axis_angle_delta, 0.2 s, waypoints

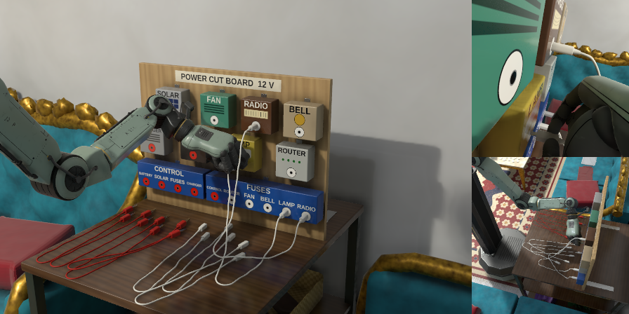R 768 -182 186, 43 -24 -87, -8 -97 23, 0, tips 22 44 128, 25 69 131, 8 53 76, -13 51 68. Base. Camera -470 -949 694, 81 50 -31, 52 -85 -1

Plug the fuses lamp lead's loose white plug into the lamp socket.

position: 0.3 0.0 0.0; rotation: 0.04 0.36 -0.93 0.4; thumb: 0.4 1.9 -1.2; index: 0.4 -2.0 -1.3; middle: 0.0 0.0 0.0; ring: 0.0 0.0 0.0
base: 0.0 0.0 0.0
